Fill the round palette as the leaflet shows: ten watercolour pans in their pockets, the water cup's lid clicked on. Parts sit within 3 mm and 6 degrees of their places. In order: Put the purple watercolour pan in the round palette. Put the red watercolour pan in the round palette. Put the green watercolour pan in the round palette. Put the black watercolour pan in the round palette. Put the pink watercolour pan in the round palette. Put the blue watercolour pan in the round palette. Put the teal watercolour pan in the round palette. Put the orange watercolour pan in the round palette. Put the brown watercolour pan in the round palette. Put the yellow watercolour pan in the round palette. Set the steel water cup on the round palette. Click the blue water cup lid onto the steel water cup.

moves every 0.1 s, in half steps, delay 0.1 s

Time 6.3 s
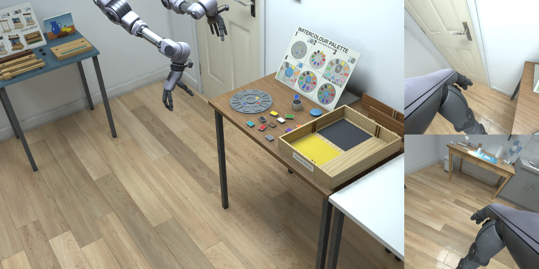C537 R449777680533594490417524450096t515488623i526605624m505606625r484606622l460602603e389687731 L503758796521595477491479403096t515512623i526395624m505394625r484394622l460398603e438721843

hold
Lm500502500
Lm500519499r501511501l500502501
Lm500544485r504542494l505524507
Lm500556462r505563467l511553495
Li500501500m500543456r504552447l512561467
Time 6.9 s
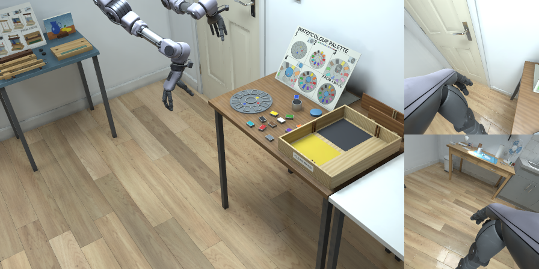C537 R449777680533594490417524450096t515488623i526605624m505606625r484606622l460602603e389687731 L503758796521595477491479403081t515512623i526395624m505437611r488436615l466423610e438721843

Lm500519468r501524456l508540453
Lr500505478l502512465
Li500499500m500501494r500501493l499499484
Lm500500495r500500495l500499494
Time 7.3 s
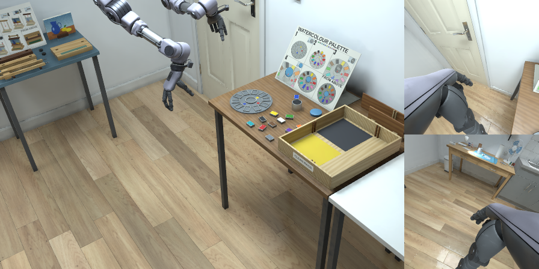C537 R449777680533594490417524450096t515488623i526605624m505606625r484606622l460602603e389687731 L503758796521595477491479403071t515512623i526395624m505456578r489461570l473463564e438721843

Ll500500496
R499502496497502499500
R495504491495506497500
R491506486492510494500
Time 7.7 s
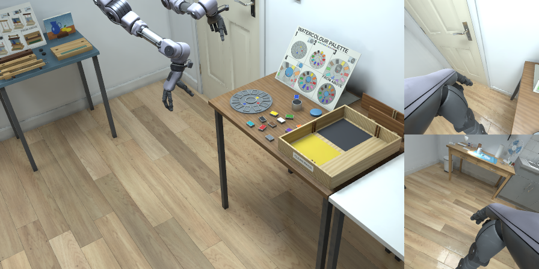C537 R449777680533594488416524451096t515488623i526605624m505606625r484606622l460602603e389687731 L503758796521595477491479403072t515512623i526395625m505456574r489460566l473463560e438721843

R489508480489512493500
R484512478485516492500
R482510472482518489500
R477514470478522486500
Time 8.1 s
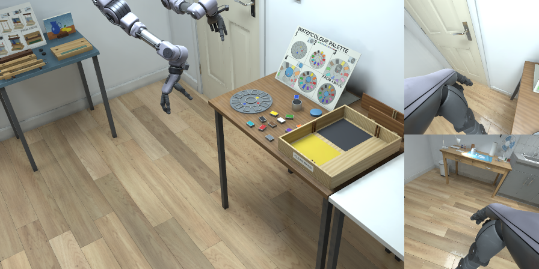C537 R446778675536590477413524457096t515488623i526605624m505606625r484606622l460602603e388688730 L503758796521595477491479403072t515512623i526395625m505456574r489460566l473463560e438721843

R472516467475524483500
R472512461472526480500
R466514463471526478500
R461514460468528473500
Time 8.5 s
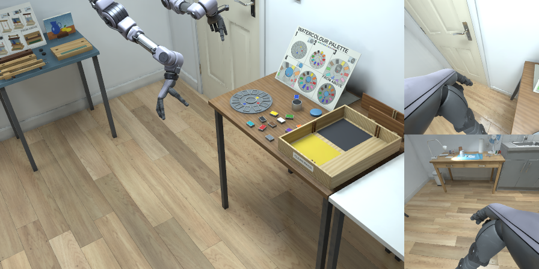C537 R440781666542577452410530469096t515488623i526605624m505606625r484606622l460602603e383695733 L503758796521595477491479403072t515512623i526395625m505456574r489460566l473463560e438721843

R457512462466528469500
R454510465468528467500
R450510464466528463500
R449508467466526461500
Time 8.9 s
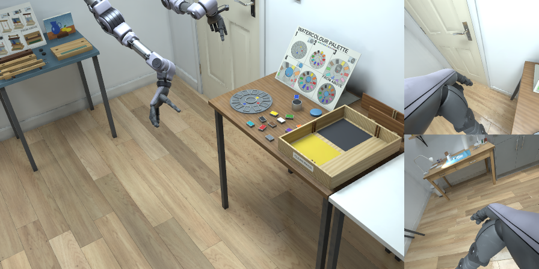C537 R432782658546556431413543478096t515488623i526605624m505606625r484606622l460602603e379701736 L503758796521595477491479403072t515512623i526395625m505456574r489460566l473463560e438721843

R449506473467522458500
R444506477468520454500
R444506483471518451500
R445506487473514450500
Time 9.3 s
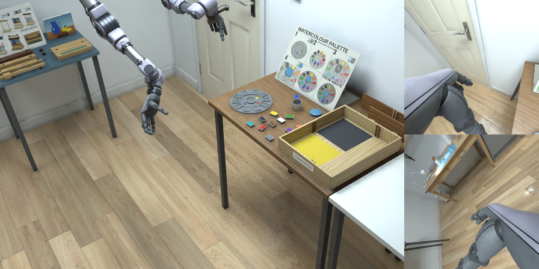C537 R420782651546519413429567477096t515488623i526605624m505606625r484606622l460602603e369709742 L503758796521595477491479403072t515512623i526395625m505456574r489460566l473463560e438721843

R444506491476508449500
R446504495479502446500
R449496494479492446500
R468478486481474451500
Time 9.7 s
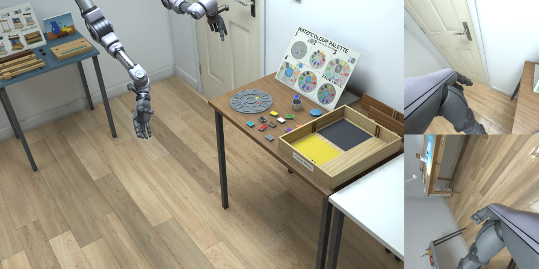C537 R410782649545492411453583469096t515488623i526605624m505606625r484606622l460602603e362714746 L502758796520595477491479403072t515512623i526395625m505456574r489460566l473463560e438721843

R490456478482452466500
R511442482485438486500
R519444494487432506500
R515452506491432522500
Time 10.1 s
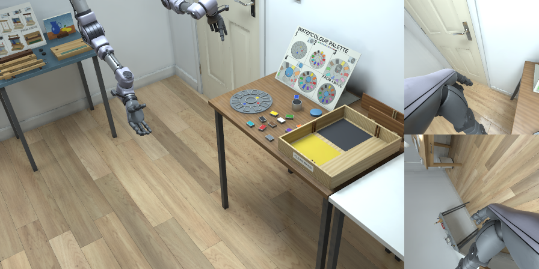C537 R411771647573473438487584447096t515488623i526605624m505606625r484606622l460602603e347720751 L503758796520595477491479403072t515512623i526395625m505456574r489460566l473463560e438721843

R504462513495436535500
R490474520496442546500
R473482520496448552500
R458490519498454558500
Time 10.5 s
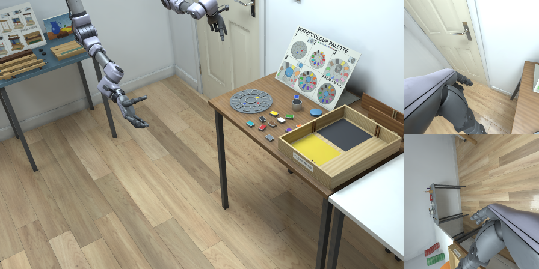C537 R410766652597498475486579440096t515488623i526605624m505606625r484606622l460602603e339721752 L502758796520595477491479403072t515512623i526395625m505456574r489460566l473463560e438721843

R442492515501464559500
R426492512502472561500
R414490508502480561500
R407486506503486560500
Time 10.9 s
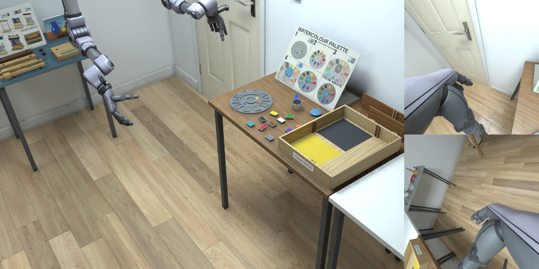C537 R395767655592540495466570437096t515488623i526605624m505606625r484606622l460602603e331722752 L503758796520595477491479403072t515512623i526395625m505456574r489460566l473463560e438721843

R400480504505492558500
R400474504504498556500
R400468504503504552500
R405464507503508547500
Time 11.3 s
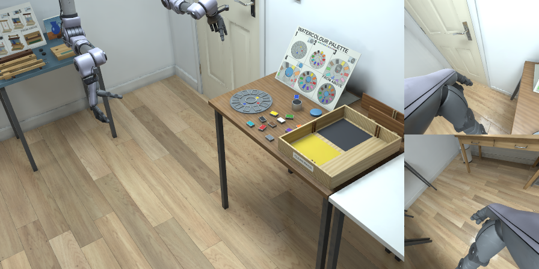C537 R373763656569572497442553438096t515488623i526605624m505606625r484606622l460602603e325722751 L503758796521595477491479403072t515512623i526395625m505456574r489460566l473463560e438721843

R412460509503510541500
R421460510502510537500
R429462509500510532500
R442466509501510527500
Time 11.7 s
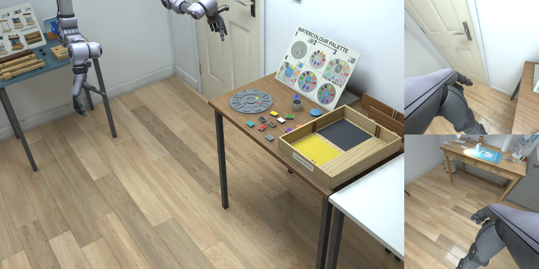C537 R355755658547588493425535444096t515488623i526605624m505606625r484606622l460602603e321721751 L503758796521595477491479403072t515512623i526395625m505456574r489460566l473463560e438721843

R453470510501510523500
R463474508501508516500
R473480507500506513500
R482488504501504508500
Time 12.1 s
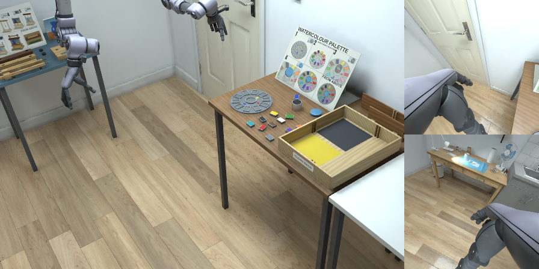C537 R346750660534593490418525449096t515488623i526605624m505606625r484606622l460602603e319721750 L502758796521595477491479403072t515512623i526395625m505456574r489460566l473463560e438721843

R494494502
hold
hold
hold
L501498491506510498500t500497501i500503501
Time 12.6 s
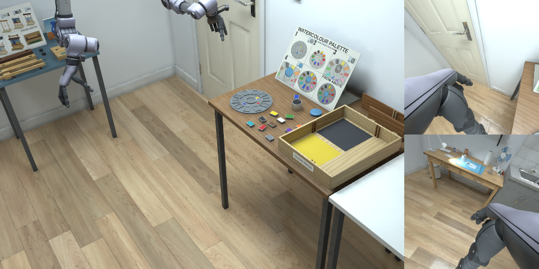C537 R345749660533594491417524450096t515488623i526605624m505606625r484606622l460602603e319721750 L503758796521595477491479403072t515512623i526395625m505456574r489460566l473463560e438721843

L504496482510522499500t500493501i499507501
L506496468514530497500t500490501i499510501
R500500500 L511494463517534494500t500489500i499510500
L511494456517536494500t500490500i499510500
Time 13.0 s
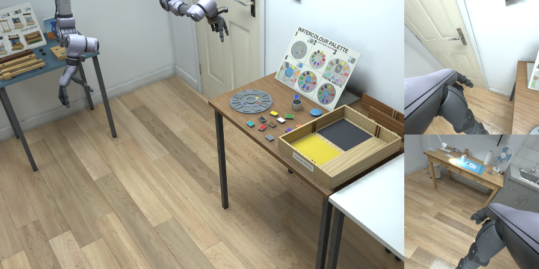C537 R345749660533594491417524450096t515488623i526605624m505606625r484606622l460602603e319721750 L504758792519596481475486404059t515504624i525404626m505456574r489460566l473463560e434723835

L511494456518536496500t500490500i499510500
L511494456518538496500t500489500i499511500
L510492454517536494500t500494500i500504500
L511494456517536494500t500495500i500504500
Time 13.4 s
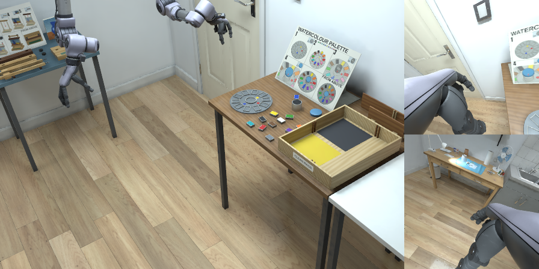C537 R345749660533594490417524450096t515488623i526605624m505606625r484606622l460602603e319721750 L506756783517598489450499413040t515491624i524417626m505456574r489460566l473463560e431723825

L511494456517536494500t500498500i500503500
L511494458517536494500t500488500i499513499m500500498r500500498l500500498
L511494456515536495500t500499500i500502500m500501500r500500499l500499500
L510494454517536494500t500495500i500506500m500500499
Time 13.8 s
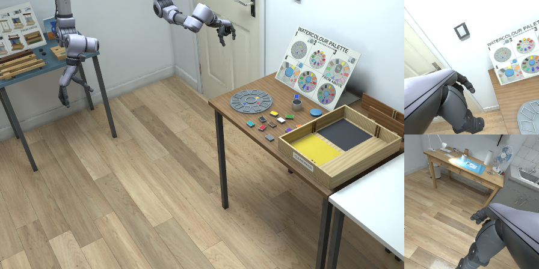C537 R345749660533594491417524450096t515488623i526605624m505606625r484606622l460602603e319721750 L508755775519598498430512430029t515484624i523424625m505456573r489460565l473463559e428723818

L509492457517538494500t500504500i501495500m500500501r500500501l500500501
L509492457518538496500
L509494457516536497500
L510494454515536495500
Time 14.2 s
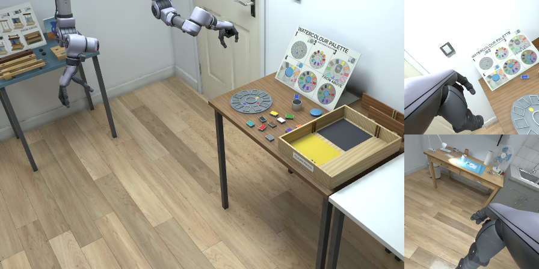C537 R345749660533594491417524450096t515488623i526605624m505606625r484606622l460602603e319721750 L511753766522598505414521453032t515486624i523421625m505457574r489460566l473462560e427722814

L509494457517536494500
L509494459517536494500
L511494458516536497500
L511494456516538497500
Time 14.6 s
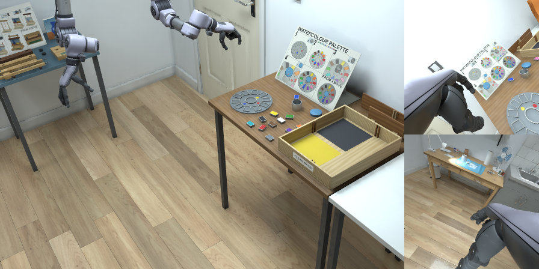C537 R345749660533594491417524450096t515488623i526605624m505606625r484606622l460602603e319721750 L513752758526596510407528476033t515487624i523420625m505457574r489460566l473462560e426722811

L509494457517538494500
L507494458517536494500
L509494459516536497500
L511494456516538497500
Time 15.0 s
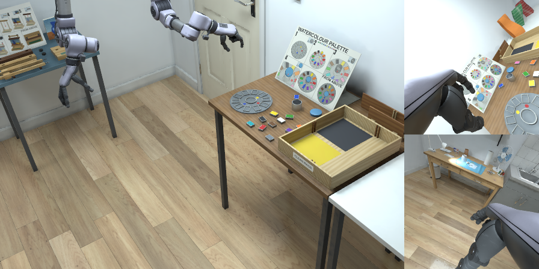C537 R345749660533594491417524450096t515488623i526605624m505606625r484606622l460602603e319721750 L515751748533593515406532508033t515487624i523420625m505457574r489460566l473462560e427721807

L509494459518536496500
L507494459515536495500
L509494457515538495500
L509494457518538496500
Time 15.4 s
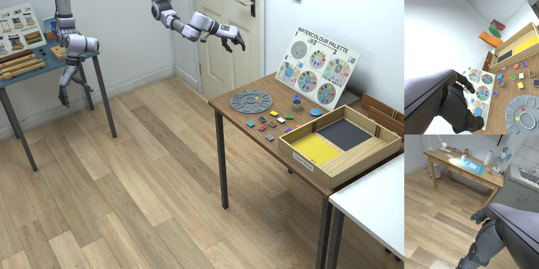C537 R345749660533594491417524450096t515488623i526605624m505606625r484606622l460602603e319721750 L517749739540590517413532537033t515487624i523420625m505457574r489460566l473462560e429720805

L509494457518536496500
L509494459516536497500
L509494459516536497500
L509494459517538494500
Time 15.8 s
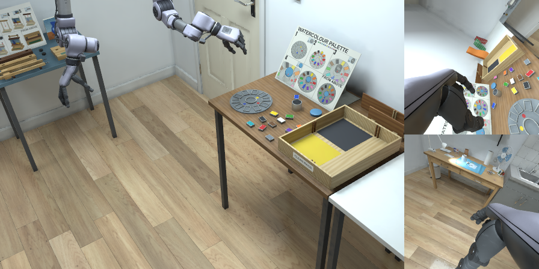C537 R345749660533594491417524450096t515488623i526605624m505606625r484606622l460602603e319721750 L520748731546587517426527562033t515487624i523420625m505457574r489460566l473462560e431719801

L509492459517536494500
L510494461516536497500
L509492459516536497500
L508494461516536497500
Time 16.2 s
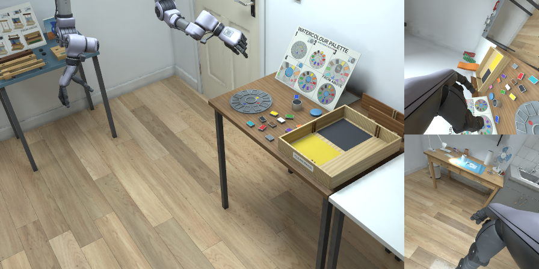C537 R345749660533594491417524450096t515488623i526605624m505606625r484606622l460602603e319721750 L522746722553583515446520582033t515487624i523420625m505457574r489460566l473462560e435718797

L507494466516534497500
L506496475512526498500
L505498484508516497500
L501500491504508499500
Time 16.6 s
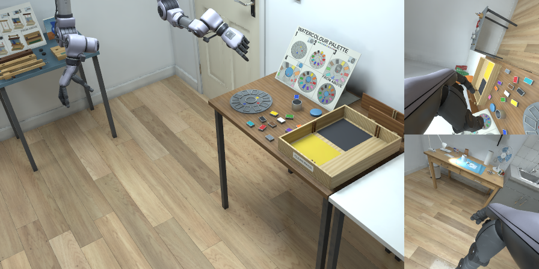C537 R345749660533594491417524450096t515488623i526605624m505606625r484606622l460602603e319721750 L524745715558581511465512593033t515487624i523420625m505457574r489460566l473462560e438716794

L501500496
hold
hold
hold
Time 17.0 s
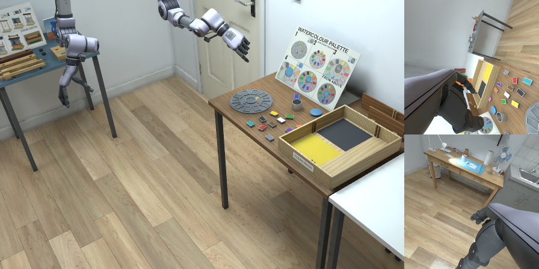C537 R345749660533594491417524450096t515488623i526605624m505606625r484606622l460602603e319721750 L524745715558580511467511594033t515487624i523420625m505457574r489460566l473462560e438716794

B501499501
B506495504
B512490508
B519485513
B525480517
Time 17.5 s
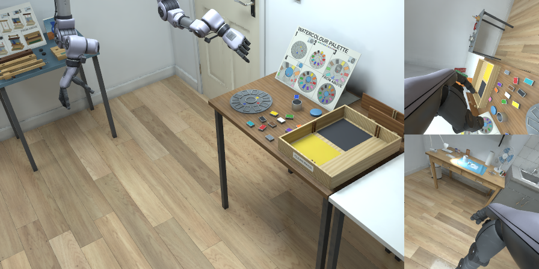C537 R347749654533594491418524448096t515488623i526605624m505606625r484606622l460602603e319721743 L525745712558580512465511593033t515487624i523420625m505457574r489460566l473462560e438716790

B531475521
B537471525
B543467529
B548464532
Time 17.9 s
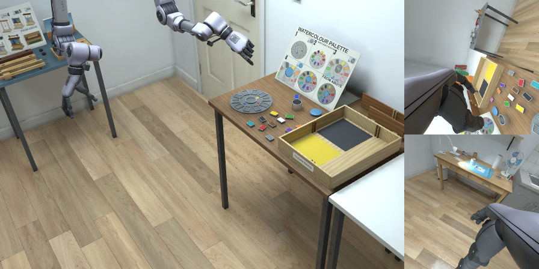C537 R356749634534594494422524443096t515488623i526605624m505606625r484606622l460602603e322721722 L529745705557580516459511590033t515487624i523420625m505457574r489460566l473462560e437716776

B551461535
B553459536
B557456539
B558456539
